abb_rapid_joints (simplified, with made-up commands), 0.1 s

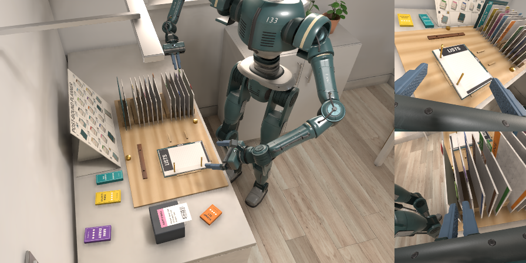R joints 63 112 -116 118 -18 34 -124, 234 -364 163, 42 67 -62, 85 -53 0, 10. L joints 51 45 -72 72 136 -45 97, 548 146 149, 24 -85 -46, -95 -30 7, 110. Torso joints 491. Base. Camera 1266 677 1199, -53 -46 -72, -67 74 2
T_ROB_R: MoveAbsJ [63.4,112.1,-116.2,117.8,-18.0,34.5,-123.9], v10, fine, tool0;
T_ROB_R: g_MoveTo 9.7;
T_ROB_L: MoveAbsJ [51.1,44.6,-71.8,71.9,135.6,-45.0,96.6], v10, fine, tool0;
T_ROB_L: g_MoveTo 110.0;
Set_torso [491.3];
Set_base [0.0,0.0,0.0];

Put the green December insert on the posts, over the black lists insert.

T_ROB_R: MoveAbsJ [63.9,110.5,-117.3,117.8,-17.4,32.8,-124.4], v80, fine, tool0;
T_ROB_R: g_MoveTo 9.8;
Set_base [0.1,-0.1,0.0];
